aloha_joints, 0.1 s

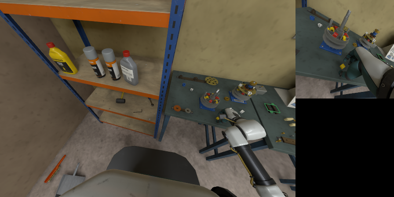R joints -14 45 117 16 -53 49, 437 -398 21, 22 8 -97, 93 -33 18, 22, tips 15 21 125, 15 72 126, 6 44 74, -10 40 66, -21 39 59. Torso joints 360. Base. Head 9 51. Camera 79 7 604, 60 10 -79, 15 -99 -1
[-0.247, 0.784, 2.037, 0.281, -0.918, 0.847, 0.23, 0.015, 0.021, 0.125, 0.015, 0.072, 0.126, 0.006, 0.044, 0.074, -0.010, 0.040, 0.066, -0.021, 0.039, 0.059, 0.360, 0.000, 0.000, 0.000, 0.154, 0.885]

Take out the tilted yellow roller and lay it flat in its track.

[-0.195, 0.800, 2.036, 0.437, -0.964, 0.439, 0.22, 0.015, 0.021, 0.125, 0.015, 0.072, 0.126, 0.006, 0.044, 0.074, -0.010, 0.040, 0.066, -0.021, 0.039, 0.060, 0.360, 0.000, 0.000, 0.000, 0.154, 0.885]
